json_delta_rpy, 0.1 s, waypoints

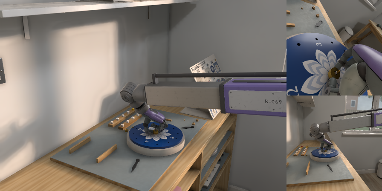R 717 -102 56, 0 0 -100, -76 -65 0, 4, tips 17 30 104, 18 65 105, 7 33 70, -8 29 64, -17 31 56. Base. Camera 139 887 650, 51 -79 -34, -84 -55 1

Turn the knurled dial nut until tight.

{"arm": {"position": {"x": -0.4, "y": -0.1, "z": -0.2}, "rotation": {"roll": 0.0, "pitch": 0.2, "yaw": 0.2}, "grip": 0.12, "thumb": {"thumb_x": -1.0, "thumb_y": -6.4, "thumb_z": 1.2}, "index": {"index_x": -1.1, "index_y": 5.8, "index_z": 0.3}, "middle": {"middle_x": -0.1, "middle_y": -0.4, "middle_z": 0.8}, "ring": {"ring_x": 0.0, "ring_y": 0.1, "ring_z": -0.6}, "little": {"little_x": 0.9, "little_y": -0.1, "little_z": 0.0}}}
